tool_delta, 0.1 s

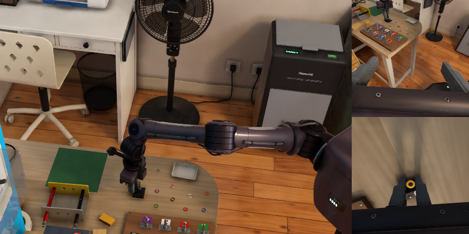R -73 1555 1237, 0 100 0, 40 0 92, 15. L 426 1327 756, -45 40 80, 88 4 48, 110. Camera 1577, 4 70 72, 100 -5 0

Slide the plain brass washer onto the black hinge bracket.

R503499480500500500495 L500500500500500500500
